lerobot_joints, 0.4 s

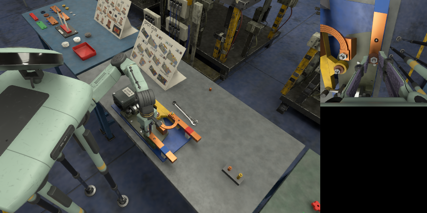R joints 17 102 67 123 -113 -102 151, 285 -361 105, 0 0 -100, -90 43 0, 25. Torso joints 614. Base. Camera -237 -572 1005, 60 17 -79, 28 -96 0
{"j1.pos": 16.9, "j2.pos": 102.2, "j3.pos": 66.9, "j4.pos": 122.9, "j5.pos": -113.1, "j6.pos": -102.0, "j7.pos": 150.9, "grip.pos": 21, "t1.pos": 614.3, "forward.pos": 0.0, "left.pos": 0.0, "turn_left.pos": 0.0}

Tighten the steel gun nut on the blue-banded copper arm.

{"j1.pos": 13.9, "j2.pos": 109.2, "j3.pos": 70.3, "j4.pos": 122.6, "j5.pos": -116.8, "j6.pos": -95.2, "j7.pos": 111.9, "grip.pos": 21, "t1.pos": 613.7, "forward.pos": -0.1, "left.pos": -0.1, "turn_left.pos": 0.0}
